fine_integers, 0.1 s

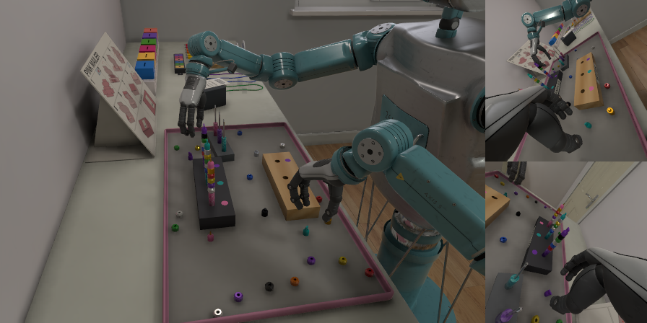R 650 -181 104, 1 0 -100, 50 86 1, 42, tips 15 18 124, 24 76 126, 6 74 125. L 437 185 94, 0 1 -100, -55 83 0, 41, tips 15 -18 124, 24 -71 125, 6 -75 125. Base. Camera 686 693 547, -17 -83 -54, -98 18 3
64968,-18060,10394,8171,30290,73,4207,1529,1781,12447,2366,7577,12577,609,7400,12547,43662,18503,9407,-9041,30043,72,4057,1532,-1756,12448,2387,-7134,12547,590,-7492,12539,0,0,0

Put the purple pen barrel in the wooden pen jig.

64262,-18459,11218,8167,30309,71,3145,1530,2403,12447,2365,7052,12575,611,6981,12543,42565,16527,9216,-7199,30534,64,3041,1534,-2380,12449,2392,-6805,12547,592,-7069,12536,-2,-3,0
